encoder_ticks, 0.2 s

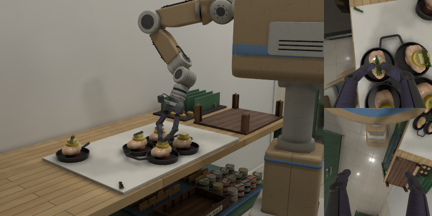R joints 158 -16 -116 78 -48 73 108, 283 29 536, 0 0 -100, 0 100 0, 126, tips 0 -74 146, 0 74 147. L joints 11 86 -103 131 -37 -49 6, -124 454 99, -42 17 -89, 38 92 0, 12, tips 0 14 146, 0 -14 147. Torso joints 703. Base. Camera -1359 -126 544, 88 42 -24, 43 -90 0
3850,1868,727,2940,1507,2874,3278,126,0,-74,146,0,74,147,2178,3027,875,3537,1629,1489,2114,12,0,14,146,0,-14,147,703,0,0,2048

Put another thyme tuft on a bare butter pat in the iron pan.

3850,1868,727,2941,1507,2874,3278,126,0,-74,146,0,74,147,2173,3041,872,3547,1642,1490,2106,21,0,21,146,0,-21,147,703,0,0,2048
